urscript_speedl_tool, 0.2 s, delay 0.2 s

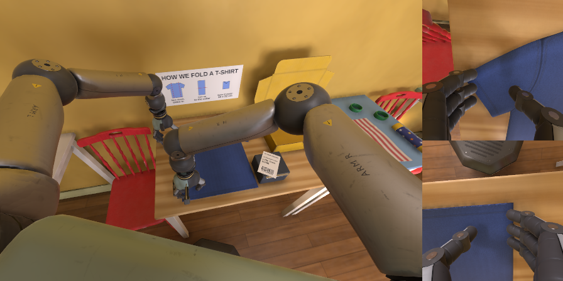R -86 639 248, -1 100 0, -98 -1 -19, 43, tips 0 -32 145, 23 29 146, 0 29 146, -23 29 146. L -224 644 530, 1 100 0, 98 0 18, 46, tips 0 33 145, 23 -31 147, 0 -31 147, -23 -31 147. Base. Head 11 52. Camera 684, 0 79 62, 100 0 0

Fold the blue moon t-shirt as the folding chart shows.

speedl(in_tool([0.001, 0.000, 0.030, 0.00, 0.00, 0.00]), a=5) # right
rq_move(164) # right
set_thumb([0.000, 0.000, 0.000]) # right
set_index([0.000, 0.000, 0.000]) # right
set_middle([0.000, 0.000, 0.000]) # right
set_ring([0.000, 0.000, 0.000]) # right
speedl(in_tool([0.003, 0.005, 0.019, 0.00, 0.00, 0.00]), a=5) # left
rq_move(162) # left
set_thumb([0.000, 0.000, 0.000]) # left
set_index([0.000, 0.000, 0.000]) # left
set_middle([0.000, 0.000, 0.000]) # left
set_ring([0.000, 0.000, 0.000]) # left
set_base([0.000, 0.000, 0.00])
set_head([0.00, 0.00])
